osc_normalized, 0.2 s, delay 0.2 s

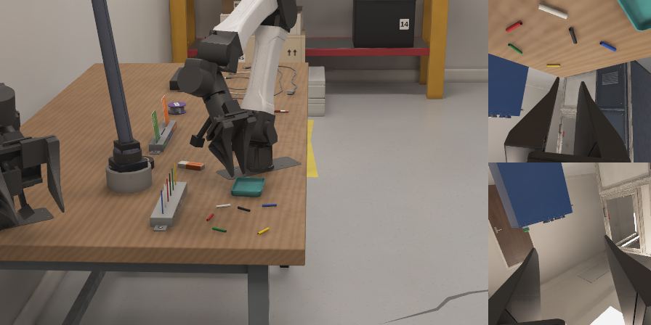R 352 -298 125, 96 7 -28, -6 100 4, 75. L 241 139 81, 67 3 -74, 1 100 5, 24. Camera 1601 -616 636, -82 47 -33, 50 87 -2

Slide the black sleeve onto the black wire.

[0.000, 0.000, 0.000, 0.000, 0.000, 0.000, -1.00, 0.056, -0.026, -0.045, -0.054, 0.036, 0.022, 0.37]
